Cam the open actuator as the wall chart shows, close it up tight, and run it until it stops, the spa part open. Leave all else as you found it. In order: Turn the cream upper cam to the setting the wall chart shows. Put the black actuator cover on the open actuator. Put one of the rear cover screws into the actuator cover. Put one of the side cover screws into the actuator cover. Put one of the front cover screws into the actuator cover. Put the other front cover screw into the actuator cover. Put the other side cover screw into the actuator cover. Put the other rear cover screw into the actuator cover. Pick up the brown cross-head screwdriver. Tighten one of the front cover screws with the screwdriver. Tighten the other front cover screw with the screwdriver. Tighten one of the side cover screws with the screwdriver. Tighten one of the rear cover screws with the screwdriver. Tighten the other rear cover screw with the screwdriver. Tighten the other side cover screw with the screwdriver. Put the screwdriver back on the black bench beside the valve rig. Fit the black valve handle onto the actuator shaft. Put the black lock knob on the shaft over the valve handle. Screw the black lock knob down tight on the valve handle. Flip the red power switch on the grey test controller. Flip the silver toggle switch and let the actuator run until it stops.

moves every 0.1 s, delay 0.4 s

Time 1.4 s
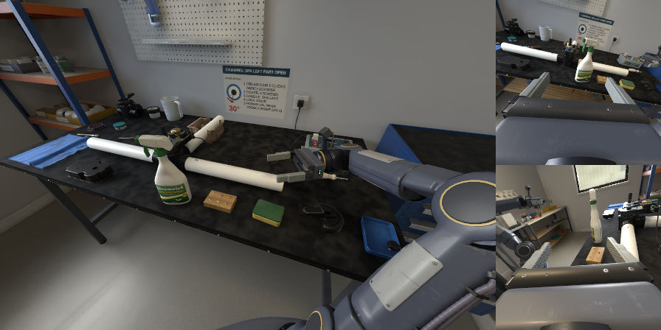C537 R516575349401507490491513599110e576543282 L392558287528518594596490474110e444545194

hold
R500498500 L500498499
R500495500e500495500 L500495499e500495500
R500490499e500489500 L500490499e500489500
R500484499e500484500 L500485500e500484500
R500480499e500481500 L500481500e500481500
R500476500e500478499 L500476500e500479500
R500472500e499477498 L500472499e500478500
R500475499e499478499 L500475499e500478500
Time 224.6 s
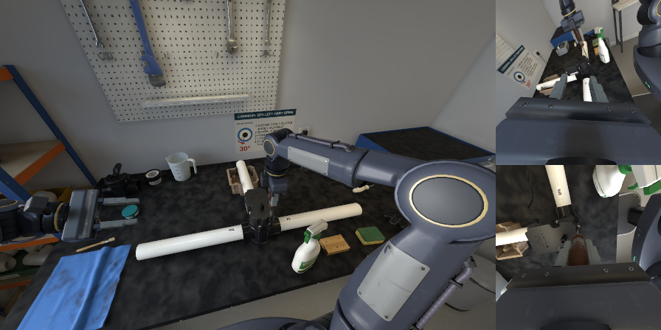C537 R520614351501600501499501400027e562539287 L425591323589530533516548414042e403542238

R501509498499562500500
R501509498499561500500
R502509498499562501500
R502509498499561501500
R502509498499562501500
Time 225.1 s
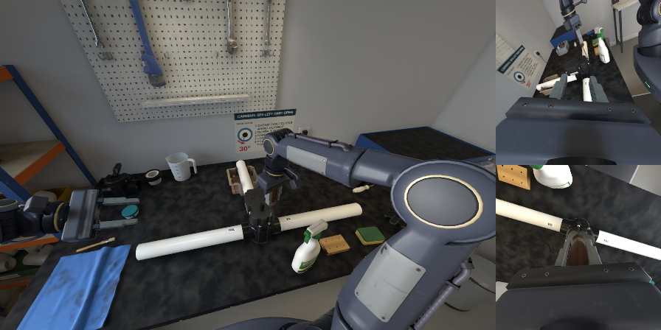C537 R520614351501600501412501453027e560538286 L425591323589530533516548414042e403542238

R501509498498561500500
R501509499498561500500
R501509499498562500500
R502509498499563500500
R502509498499562500500
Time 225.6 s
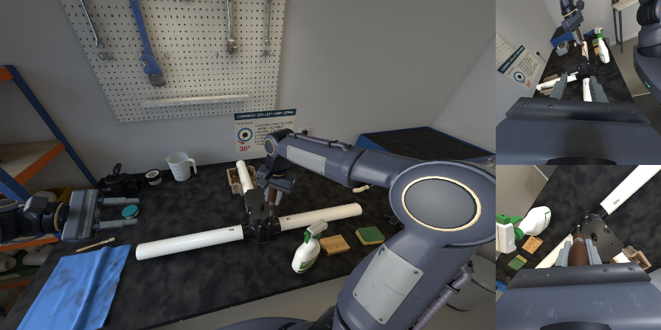C537 R520614350499600501417499556027e559538284 L425591323589530533516548414042e403542238

R502509498499562500500
R502509498499560500500
R502509498499560500500
R502509498499556500500
R502509498498538500500
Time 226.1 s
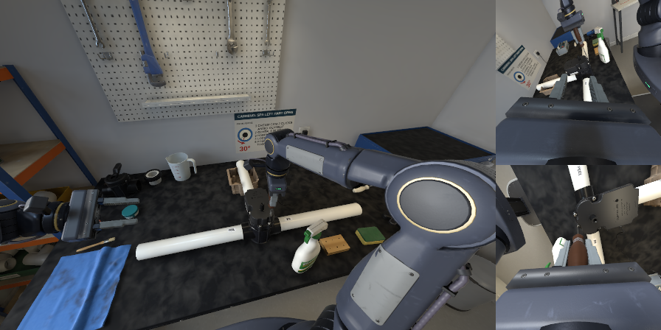C537 R520614351499600501510499599027e557537283 L425591323589530533516548414042e403542238

R502508498498517500500
hold
hold
R501502499499501500500
R500496500499496500500
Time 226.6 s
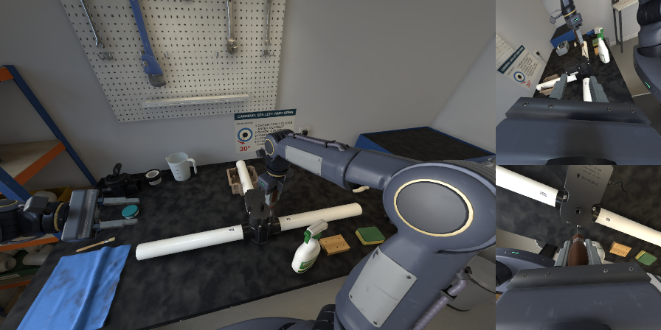C537 R520614351499600502582500557027e555536282 L425591323589530533516548414042e403542238

R500495500499476500500
R500496499500454500500
R501499498501443500500
R501499498500441500500
R501499499500441500500
